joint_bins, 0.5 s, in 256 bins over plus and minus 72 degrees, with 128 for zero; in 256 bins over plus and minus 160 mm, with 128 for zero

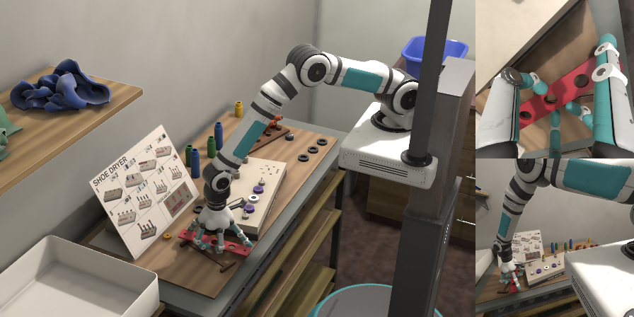R joints -52 59 83 -3 36 -44, 447 477 35, 4 1 -100, -14 99 0, 40, tips 0 -31 133, 99 -33 140, 15 22 133, -15 22 133, -96 -33 142. Torso joints 788. Base. Camera -364 1903 1370, 39 -75 -53, -89 -46 0

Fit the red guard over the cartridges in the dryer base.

132 111 145 128 129 139 41 128 128 128 130 128 127 128 128 128 128 128 128 127 128 127 128 128 128 128
